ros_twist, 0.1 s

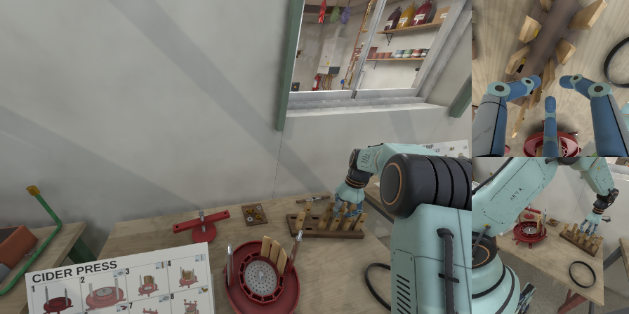R 456 -326 150, 0 0 -100, -98 21 0, 32, tips 0 -24 147, 20 12 146, -21 12 147. Base. Camera 65 194 693, 85 -16 -50, -18 -98 0

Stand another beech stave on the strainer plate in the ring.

twist: {linear: {x: 0.001, y: 0.003, z: -0.066}, angular: {x: 0.00, y: 0.00, z: 0.00}}
gripper: {position: 0.030}
thumb: {thumb_x: 0.000, thumb_y: 0.025, thumb_z: 0.000}
index: {index_x: -0.015, index_y: -0.002, index_z: -0.001}
middle: {middle_x: 0.027, middle_y: -0.016, middle_z: 0.000}
cmd_vel: {linear: {x: 0.000, y: 0.000}, angular: {z: 0.00}}
